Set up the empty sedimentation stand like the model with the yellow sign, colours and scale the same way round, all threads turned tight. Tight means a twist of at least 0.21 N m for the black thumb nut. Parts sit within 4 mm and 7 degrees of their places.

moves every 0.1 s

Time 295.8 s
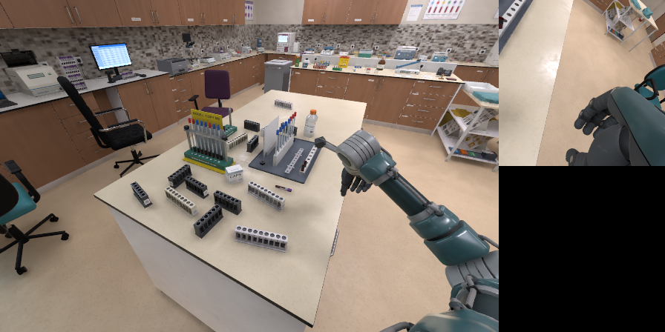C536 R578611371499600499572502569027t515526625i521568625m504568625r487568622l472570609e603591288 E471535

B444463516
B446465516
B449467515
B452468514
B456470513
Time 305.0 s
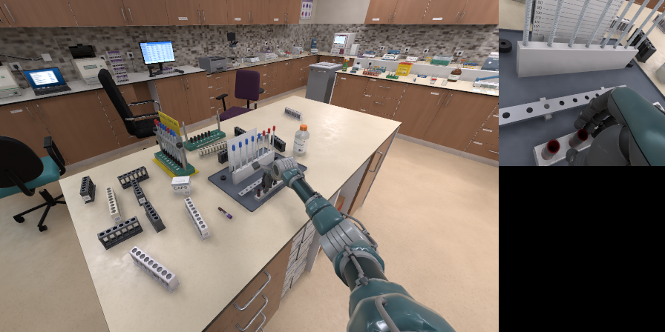C536 R516652420479598500498500600027t515526625i521568625m504568625r487568622l472570609e556606317 E471535

Rt500509499i501494499m500494498
Rt501509499
Rt501510498i501494498m500494498
Rt502509498i500494498m500494497
Rt501509498i500494498
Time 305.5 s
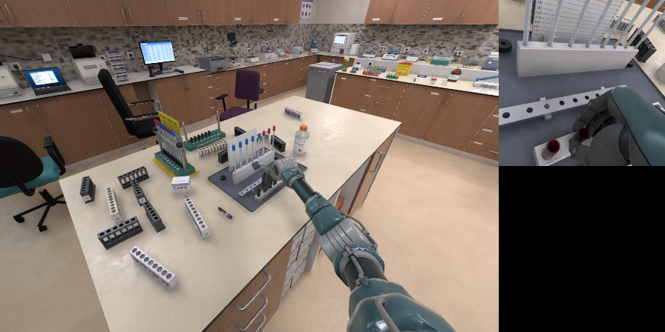C536 R516652420479598500498500600009t516537624i522561624m504560623r487568622l472570609e556606317 E471535

Rt501510497m500495497
Rt500511497i499495498m500495497
hold
Rt499511496
hold
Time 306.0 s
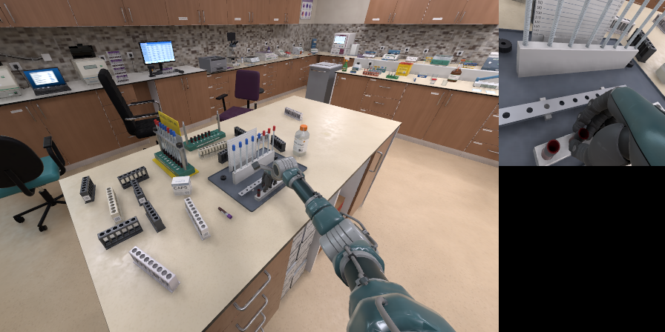C536 R516652420479598500498500600007t516538624i522561623m504559622r487568622l472570609e556606317 E471535

hold
R499483498
R499467496
R499457487
R499456475
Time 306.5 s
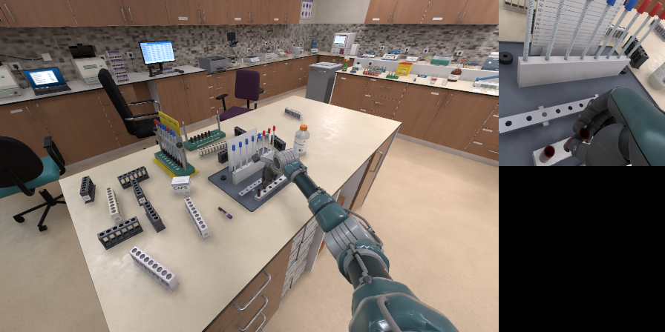C536 R516641417479598500498500600007t516539623i522561623m504560622r487568622l472570609e560604316 E471535

R499455467
R498456465
R497457464
R497457464e520489496
R497458464
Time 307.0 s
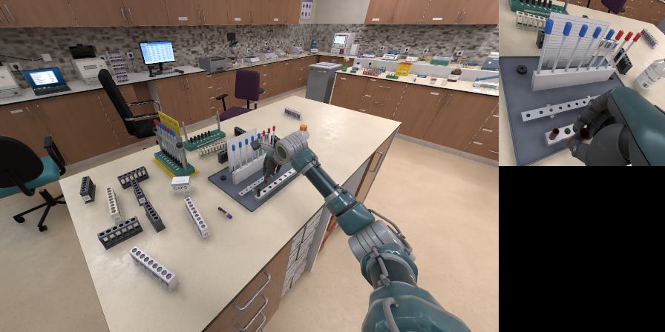C536 R515619400479598500499499600007t516539623i522561623m504560622r487568622l472570609e573601312 E471535

R497459465
R497465470
R498473477
R499485486
hold
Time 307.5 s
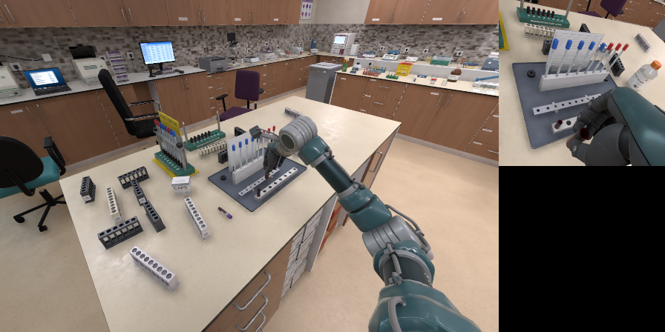C536 R514603387479598500499500600007t516539623i522561623m504560622r487568622l472570609e578597312 E471535

R499499498
hold
hold
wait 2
R499500498
hold
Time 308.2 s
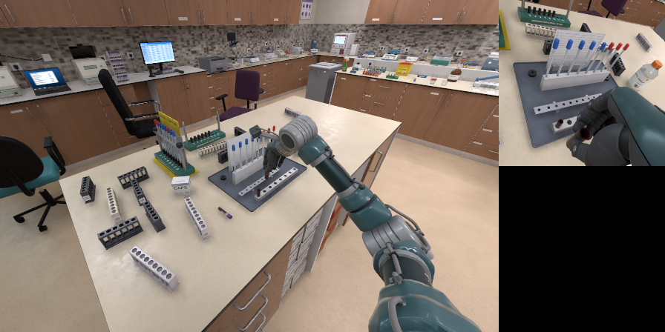C536 R514603387479598499498500600007t516539623i522561623m504560622r487568622l472570609e577597312 E471535

hold
hold
B499502499
B497509497
B494519495
B491529492
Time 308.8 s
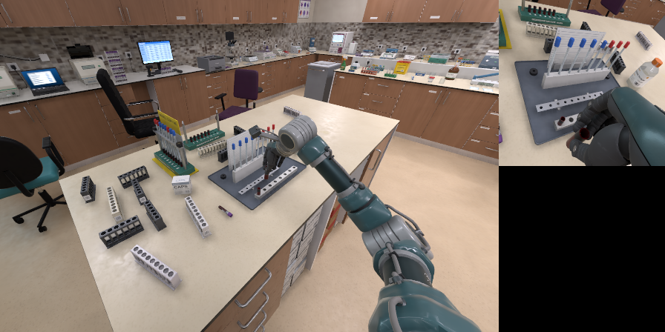C536 R513603386478598499498501600007t516539623i522561623m504560622r487568622l472570609e577597312 E471535

B488538489
B485547486
B483554485
B482559483
B481562482
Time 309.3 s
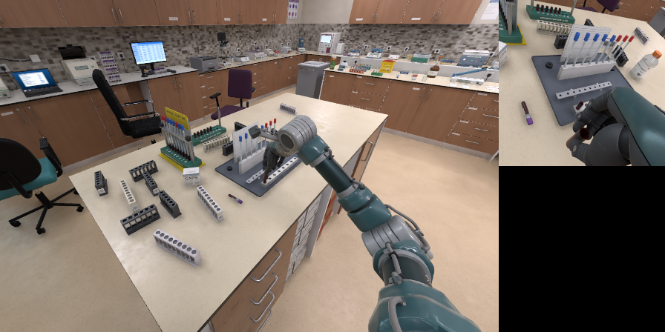C536 R514603387479598499498500600007t516539623i522561623m504560622r487568622l472570609e577597312 E471535

B481564481
B480566481
B480565481
B480563482
B482559483
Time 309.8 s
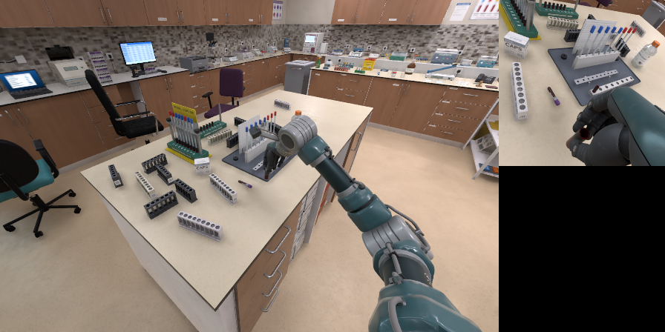C536 R514603387479598499498500600007t516539623i522561623m504560622r487568622l472570609e579597315 E471535

B484555484
B486548486
B487540488
B490531491
B493522493
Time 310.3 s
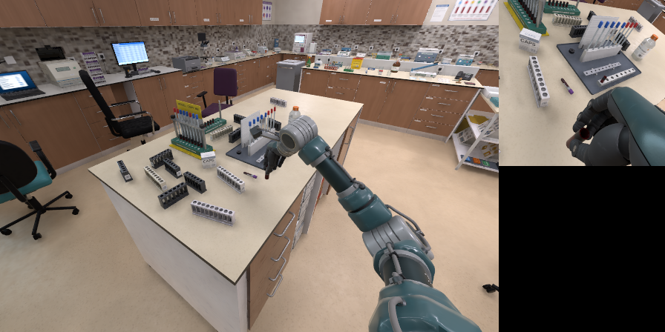C536 R515603388479598499498500600007t516539623i522561623m504560622r487568622l472570609e579597314 E471535

B496512496
B499504499
B503502499
B508505498
B513509496
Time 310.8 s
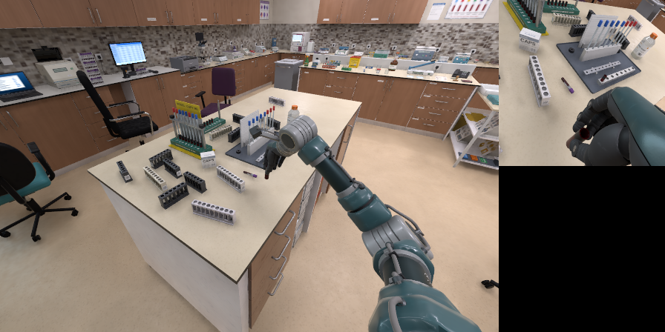C536 R514603388478598499498500600007t516539623i522561623m504560622r487568622l472570609e577597312 E471535

B517513494
B520516492
B524519491
B528521490
B532524488
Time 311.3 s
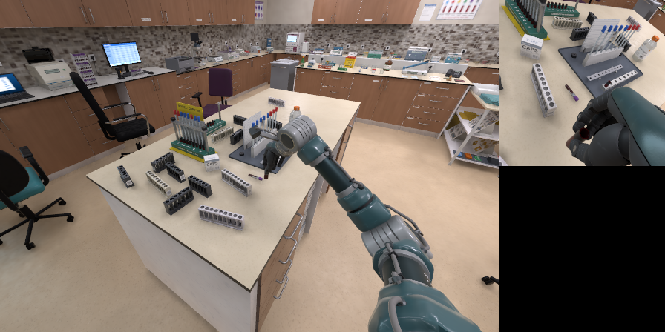C536 R514603387479598499498500600007t516539623i522561623m504560622r487568622l472570609e578597312 E471535

B535526487
B538528486
B542530485
B545533484
B547535483
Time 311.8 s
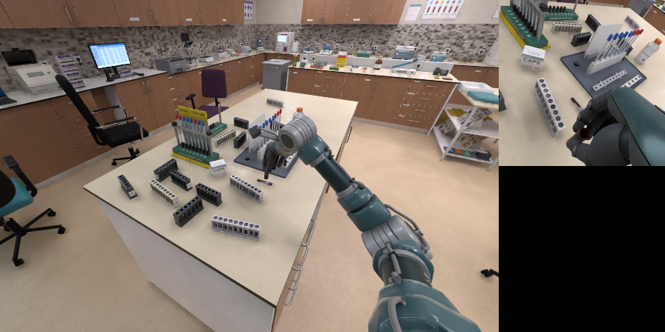C536 R514603387479598499498500600007t516539623i522561623m504560622r487568622l472570609e579597312 E471535

B549537482
B552538481
B554539481
B555540480
B556541480
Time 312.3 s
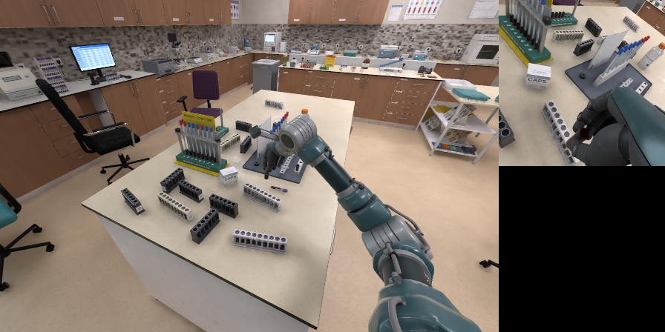C536 R514603387479598499498500600007t516539623i522561623m504560622r487568622l472570609e580597311 E471535

B557541479
B557541479
B557542479
B557542479
B557542480
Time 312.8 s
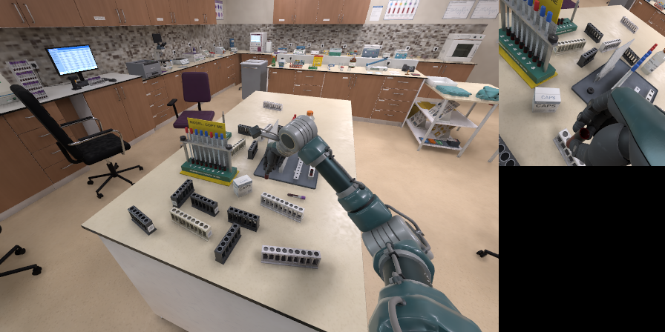C536 R514603387479598499498500600007t516539623i522561623m504560622r487568622l472570609e580597311 E471535

B557541480
B555540480
B554539480
B552538481
B550536482
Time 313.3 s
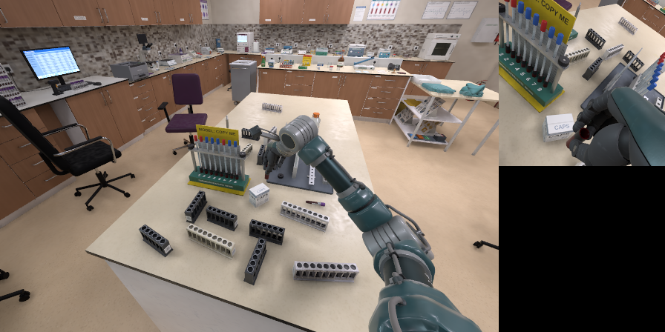C536 R514603387479598499498500600007t516539623i522561623m504560622r487568622l472570609e580597311 E471535

B547535483
B545533484
B542531484
B539528486
B535526487
